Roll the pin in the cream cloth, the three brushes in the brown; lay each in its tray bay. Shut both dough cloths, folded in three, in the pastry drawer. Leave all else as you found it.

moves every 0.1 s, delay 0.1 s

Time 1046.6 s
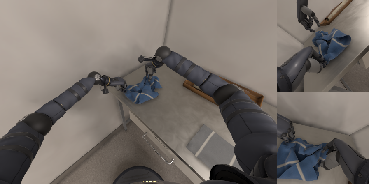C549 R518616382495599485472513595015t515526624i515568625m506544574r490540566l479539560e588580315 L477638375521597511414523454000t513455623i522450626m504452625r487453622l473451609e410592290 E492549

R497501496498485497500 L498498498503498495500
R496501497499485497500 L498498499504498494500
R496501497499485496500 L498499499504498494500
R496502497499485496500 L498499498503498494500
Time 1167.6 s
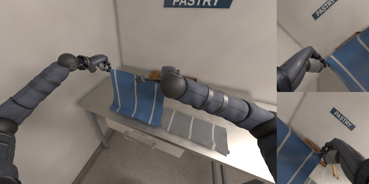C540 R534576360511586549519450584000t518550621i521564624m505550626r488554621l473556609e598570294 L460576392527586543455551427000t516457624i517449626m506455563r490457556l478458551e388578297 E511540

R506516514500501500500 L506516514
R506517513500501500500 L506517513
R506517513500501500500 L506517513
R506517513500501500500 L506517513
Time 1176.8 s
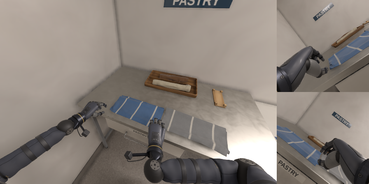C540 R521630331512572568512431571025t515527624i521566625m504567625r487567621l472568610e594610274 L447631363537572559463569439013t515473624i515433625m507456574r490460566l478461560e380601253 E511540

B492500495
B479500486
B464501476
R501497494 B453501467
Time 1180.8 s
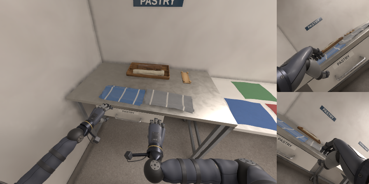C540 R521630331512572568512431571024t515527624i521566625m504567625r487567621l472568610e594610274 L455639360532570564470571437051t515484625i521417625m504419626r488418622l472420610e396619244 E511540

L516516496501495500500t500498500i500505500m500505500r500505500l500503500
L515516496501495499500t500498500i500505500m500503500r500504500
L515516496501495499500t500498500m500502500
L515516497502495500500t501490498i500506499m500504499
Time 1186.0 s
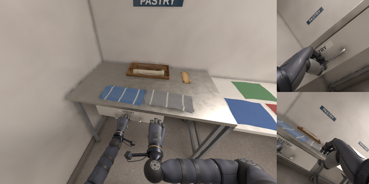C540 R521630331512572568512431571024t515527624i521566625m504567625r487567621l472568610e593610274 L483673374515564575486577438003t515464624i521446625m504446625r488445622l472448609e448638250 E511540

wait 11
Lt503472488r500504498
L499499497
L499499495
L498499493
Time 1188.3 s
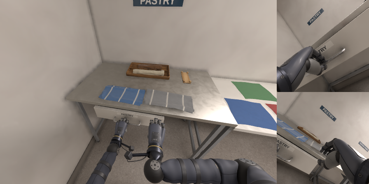C540 R521630330512572568512431571024t515527624i521566625m504567625r487567621l472568610e593610273 L481673365516564575486577438004t515463624i521445626m504445626r487443622l472448609e446638242 E511540

L495499476
L495499475
L494499475499500500500
L495499475
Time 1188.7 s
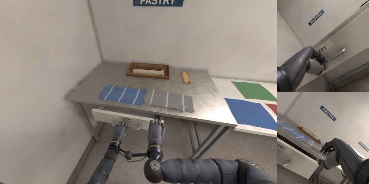C540 R521630330512572568512431571024t515527624i521566625m504567625r487567621l472568610e593610273 L479673356516564575486577438004t515463624i521445626m504445626r487443622l472448609e444637233 E511540

L495499475
L495499475500500499500
L495499475
L495499475
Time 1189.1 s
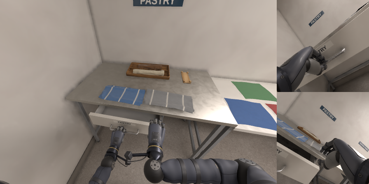C540 R521630330512572568512431571024t515527624i521566625m504567625r487567621l472568610e593610273 L477673348516564575486577437003t515463624i521445626m504445626r487443622l472448609e441635225 E511540

L495499475
L495499476
L495499476
L495499477500501500500
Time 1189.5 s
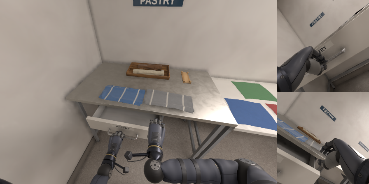C540 R521630330512572568512431571024t515527624i521566625m504567625r487567621l472568610e593610273 L475673339516564575486577438003t515463624i521445626m504445626r487443622l472448609e439633218 E511540

L495498478
L495498479
L496498480499500499500
L496498482
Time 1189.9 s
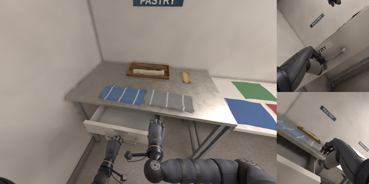C540 R521630330512572568512431571024t515527624i521566625m504567625r487567621l472568610e593610273 L474673331516564575485577438003t516463624i521445626m504445626r487444622l472449609e436630212 E511540

L497499485
L497499487
L498499490
hold
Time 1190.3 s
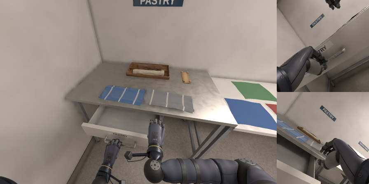C540 R521630330512572568512431571024t515527624i521566625m504567625r487567621l472568610e593610273 L473673326516564575485576437004t515463624i521445626m504445626r487444622l472448609e435628208 E511540

hold
hold
L499499494
L498499492
L498498490
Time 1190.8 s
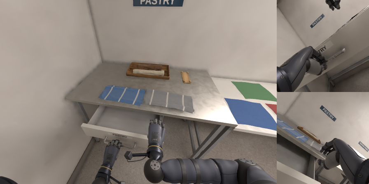C540 R521630330512572568512431571024t515527624i521566625m504567625r487567621l472568610e593610273 L472673325516564575485576437004t515463624i521445626m504445626r487444622l472448609e435628207 E511540

L498498490
L498498490
L498499490
L498499490
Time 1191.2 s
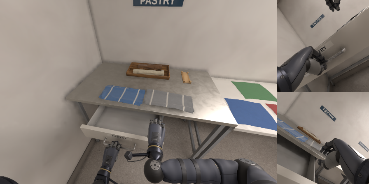C540 R521630330512572568512431571024t515527624i521566625m504567625r487567621l472568610e593610273 L472673323516565575485576437004t515463624i521445626m504445626r487444622l472449609e434626205 E511540

L498498489
L498498489
L498498490
L498498490
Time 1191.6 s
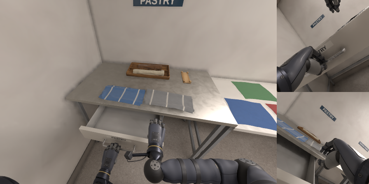C540 R521630330512572568512431571024t515527624i521566625m504567625r487567621l472568610e593610273 L472673320516565575485576437004t515463624i521445626m504445626r487444622l472449609e434625204 E511540

L498499490
L498498490
L498498490
L498498490
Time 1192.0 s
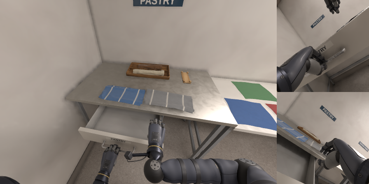C540 R521630330512572568512431571024t515527624i521566625m504567625r487567621l472568610e593610273 L471673318516565575485576437004t515463624i521445626m504445626r487444622l472449609e433624202 E511540

L498498490
L498498490
L498498489
L498498489
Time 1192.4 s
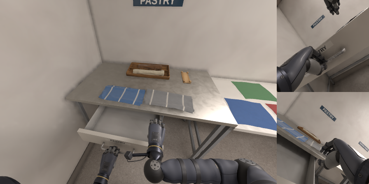C540 R521630330512572568512431571024t515527624i521566625m504567625r487567621l472568610e593610273 L470673316516565575485576437004t515463624i521445626m504445626r487444622l472449609e432623200 E511540

L498499490
L498499490
L498498490
L498498489
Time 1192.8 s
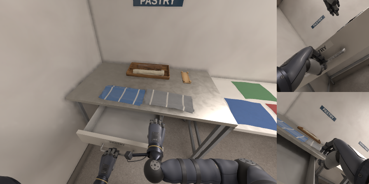C540 R521630330512572568512431571024t515527624i521566625m504567625r487567621l472568610e593610273 L470673313516564575485576437004t515463624i521445626m504445626r487444622l472448609e432622199 E511540

L498498490
L498498490
L498498490
L498498490
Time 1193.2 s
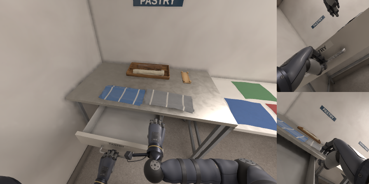C540 R521630330512572568512431571024t515527624i521566625m504567625r487567621l472568610e593610273 L469673311516565575485576437004t515463624i521445626m504445626r487444622l472449609e431620197 E511540

L498498489
L498498489
L498498490
L498498490
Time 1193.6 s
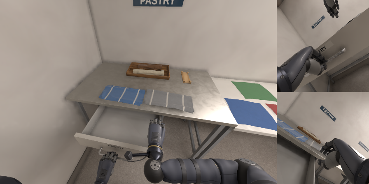C540 R521630330512572568512431571024t515527624i521566625m504567625r487567621l472568610e593610273 L469673308516565575485576437004t515463624i521445626m504445626r487444622l472449609e430619196 E511540

L498498490
L498498490
L498498490
L498498490
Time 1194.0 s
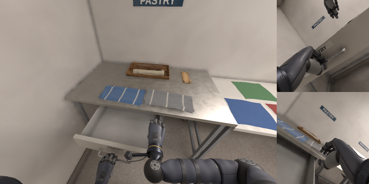C540 R521630330512572568512431571024t515527624i521566625m504567625r487567621l472568610e593610273 L468673306516565575485576437004t515463624i521445626m504445626r487444622l472449609e430618194 E511540

L498498490
L498498489
L498498489
L498498490
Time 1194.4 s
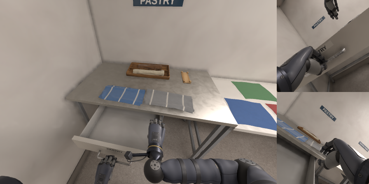C540 R521630330512572568512431571024t515527624i521566625m504567625r487567621l472568610e593610273 L468673303516565575485576437004t515463624i521445626m504445626r487444622l472449609e429616193 E511540

L498498490
L498498490
L498498489
L498498489
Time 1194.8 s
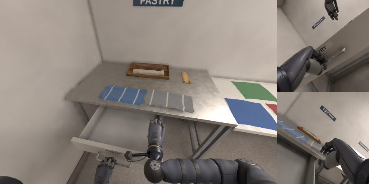C540 R521630330512572568512431571024t515527624i521566625m504567625r487567621l472568610e593610273 L467673301516565575485576437004t515464624i521445626m504445626r487444622l472449609e429615191 E511540

L498498490
L498498490
L498498490
L498498490
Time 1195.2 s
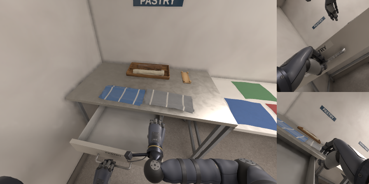C540 R521630330512572568512431571024t515527624i521566625m504567625r487567621l472568610e593610273 L467673298516565575485576437004t515464624i521445626m504445626r487444622l472449609e428614190 E511540

L498498489
L498498489
L498498489
L498498490
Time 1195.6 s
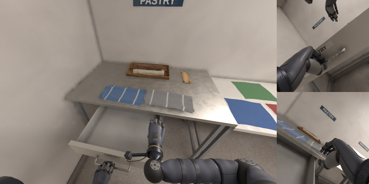C540 R521630330512572568512431571024t515527624i521566625m504567625r487567621l472568610e593610273 L466673296516565575485576437004t515464624i521445626m504445626r487444622l472449609e428612189 E511540

L498498490e492494497
L498498490
L498498491
hold
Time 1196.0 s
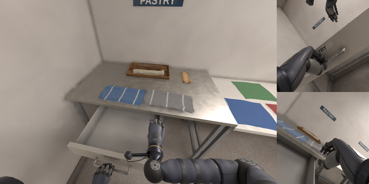C540 R521630330512572568512431571024t515527624i521566625m504567625r487567621l472568610e593610273 L466673294516565575485576437004t515464624i521445626m504445626r487444622l472449609e426611188 E511540

hold
hold
L500500499500500500500
hold
hold
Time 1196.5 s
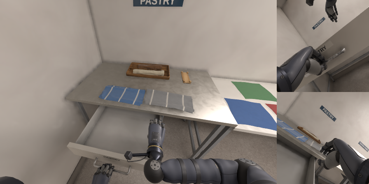C540 R521630331512572568512431571024t515527624i521566625m504567625r487567621l472568610e593610274 L466674294516564575484576437003t515463624i521445625m504445625r487444622l472449609e426611189 E511540

hold
L500500500500500500500
hold
hold
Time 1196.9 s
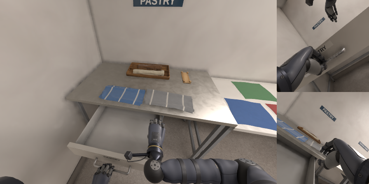C540 R521630331512572568512431571024t515527624i521566625m504567625r487567621l472568610e593610274 L466674294516564575484576438003t515463624i521446625m504445625r487444622l472449609e426611189 E511540

hold
Lt503476490i499513495m500506497r501503499
Lt501490497i500505498m500503499r500501500l500501500
Lt500501500i500499500m500499500r500499500l500499500
Lt500502500i500498500m500498500r500498500l500498500
Lt500503500i500497500m500497500r500497500l500497500
Lt500503500i500496500m500496500r500496500l500495500
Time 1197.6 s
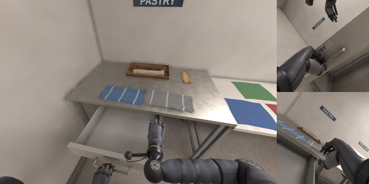C540 R521630331512572568512431571024t515527624i521566625m504567625r487567621l472568610e593610274 L466674294516564575484576437007t515466624i521443626m504443626r487442622l472447609e426611189 E511540

Lt500509500i500490500m500490500r500490500l500485500
Lt500512500i500486500m500489500r501490499l500481500
Lm500489500r501491500
Lt500505500m500493500r500493500l500491500
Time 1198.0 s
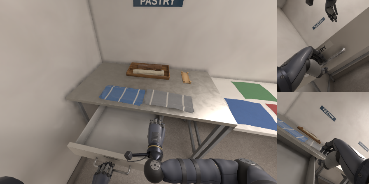C540 R521630331512572568512431571024t515527624i521566625m504567625r487567621l472568610e593610274 L466674294516564575484576437028t515476624i521431626m504433625r488432621l472431609e426611189 E511540

hold
hold
hold
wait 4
L499498497
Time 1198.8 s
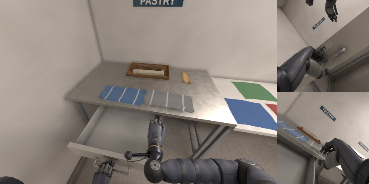C540 R521630331512572568512431571024t515527624i521566625m504567625r487567621l472568610e593610274 L466674294516564575484576437036t515479624i521428626m504428625r487427622l472425609e426611189 E511540

L499496493500500499500e493494497
L498495492e490493497
L498494492e491493497
L498493492e492492496
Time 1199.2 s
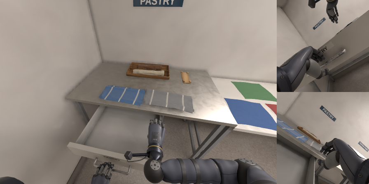C540 R521630331512572568512431571024t515527624i521566625m504567625r487567621l472568610e594610274 L465672291517564575485577437036t515479624i521428626m504428625r487427622l472425609e424609188 E511540

L498492492e492491496
L498492491e492490496
L499492490e492490496
L499495493e494494497
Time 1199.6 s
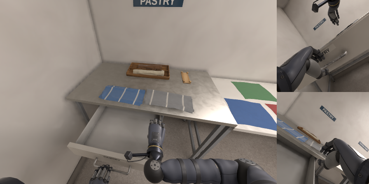C540 R521630331512572568512431571024t515527624i521566625m504567625r487567621l472568610e593610274 L465669288516564575485577437036t515479624i521428626m504428625r487427622l472425609e420606186 E511540

hold
hold
hold
R501499502t500497500i500503500m500502500r500503500l500503500 L499491501499500500500t500502500i500498500m500498500r500498500l500498500
R501498505499500500500t500489500i500511500m500511500r500511500l500512500 L499481502t500510500i500489500m500489500r500490500l500491500
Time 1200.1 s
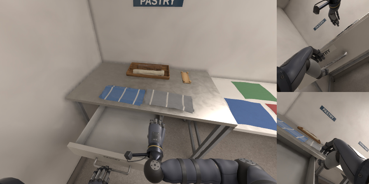C540 R521630331512572568512431571024t515527624i521566625m504567625r487567621l472568610e593610274 L464667286517564575485577437036t515479624i521428626m504428625r487427622l472425609e419604185 E511540

R502497509498499501500t500481500i500519500m500518501r500518500l499519500 L498472505499499500500t500519500i500481500m500481500r501486501l500485499
R502497511497499501500t500476500i500524500m500523501r500523500l500520498 L498466509499499500500t500525500i500476500m500481501r501481501l500481496e497485491
R503497512497499501500t501477500i500526500m500526500r500522501l501519495 L498466511498499500500t500522500i500481500m500479500r500478500l500483495e495487494
R502497512497499501500t501484500i500516500m500520499r500517500l501513495 L498469512m500485499r500483499
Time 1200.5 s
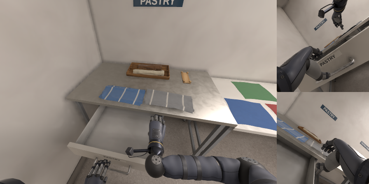C540 R522629334511574566512433573060t515509625i521585626m504584626r487585622l471587610e594608275 L463656289516566574486575436072t515496625i521409626m504410626r488412623l472410608e418598182 E511540

R502497512497499501500t500488498r500510499l500510495 L498475514499499500500t500506499i500495499l500495498
R502497512497499500500t500494499i500503499r500507499l500506497 L498480516498499500500r500497499l500497498
R502497512498499500500 L499483521498500501500
R502498512498499501500 L500485525498500501500
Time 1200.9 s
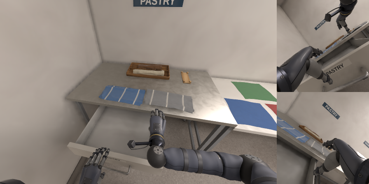C540 R523628339510577563511437577096t515491624i521602625m504604625r487603622l472602603e596606276 L463645295515568572486573433096t515510624i521397625m504396625r488396622l472399604e421596179 E511540

R502499513497499501500e503492506 L501486530497500500500
R502498513497499500500 L501487533497500500500
R502498513497499500500 L501488535497500501500
R501499513497499500500 L502489537497500501500e534535527
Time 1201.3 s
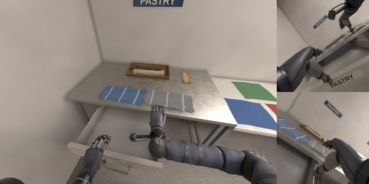C540 R524627345508580560511440579096t515490624i521604625m504604625r487605622l472604603e597603278 L463639308515571569486570430096t515510624i521396625m504395625r488395621l473400605e433606182 E511540

R501499513497499501500 L502491538497500501500e523536535
R500498513497498501500 L500493539497500501500e514534540
R500499513497498500500 L499494538497500500500e505530542
R500499513497499500500 L499494536497499500500e496526543
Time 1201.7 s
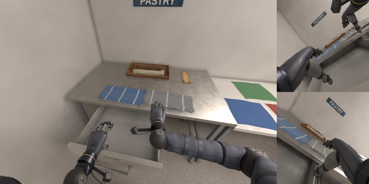C540 R524627350506583556510444582096t515490624i521604625m504604625r487605622l472604603e597601280 L463635324514575565484567427096t515510624i521396625m504395625r488395621l473400605e444622197 E511540

R499499512497499501500 L497496534497500501500e487522543
R498499512497499501500 L495497532497501501500e479517542
R497500513497499500500 L492497531496501501500e471512543
R495501513497499500500 L490498530495500501500e465507544
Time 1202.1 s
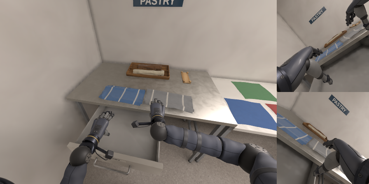C540 R524627356505585552509448585096t515490624i521604625m504604625r487605622l472604603e596598282 L462633340513578561483563424096t515510624i521396625m504395625r488395621l473400605e439632216 E511540

R493501513497500500500 L486498530495500501500e464502543
R491501513497500500500 L484498530495501502500
R489502513497499500500 L482498530495501502500
R488503513497499500500 L481498531495501501500
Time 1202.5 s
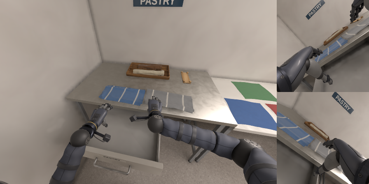C540 R521627362505588548508452587096t515490624i521604625m504604625r487605622l472604603e592597286 L456632353512583555482556419096t515510624i521396625m504395625r488395621l473400605e424634235 E511540

R488503514497499501500 L480498531495501501500
R487503514497499501500 L479499530496501501500
R487503514497500500500 L479499530496501501500
R487504514497500500500 L479499530495501501500
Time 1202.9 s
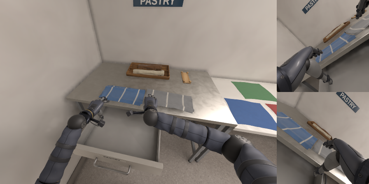C540 R515629368503590543507457590096t515490624i521604625m504604625r487605622l472604603e586596289 L447632366512587548479550416096t515510624i521396625m504395625r488395621l473400605e415631251 E511540

R487504515497499500500e484494509 L481498529495501501500
R488505515497499501500 L483499529495501501500
R489505515497499501500 L485500530495501502500
R490507516497500500500 L486502530496501502500
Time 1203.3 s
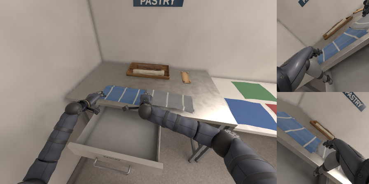C540 R510631374503592539506461592096t515490624i521604625m504604625r487605622l472604603e578594293 L439632379511591541477542412096t515510624i521396625m504395625r488395621l473400605e408625266 E511540

R490509516497500500500 L487506529496501501500
R490512516497500500500 L487511529496501501500
R491515517497500500500 L488515529496501501500
R491516517498500500500e479493506 L490517528496502501500
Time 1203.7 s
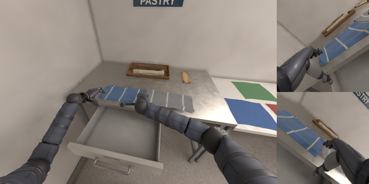C540 R505635381503594534506466594096t515490624i521604625m504604625r487605622l472604603e569594295 L433635392510594534475535410096t515510624i521396625m504395625r488395621l473400605e407618279 E511540

R493513514498500501500e483490506 L492514522
R495508510e487492504 L494510515499500501500
R498504504 L498505507499500501500
R500501501500500500500
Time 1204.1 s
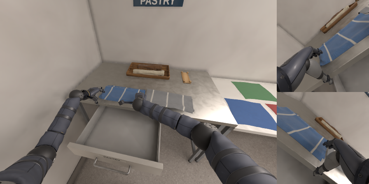C540 R502641387502595531506469595096t515490624i521604625m504604625r487605622l472604603e561591297 L429641402509595530473531409096t515510624i521396625m504395625r488395621l473400605e410614288 E511540

hold
L500500500
hold
hold
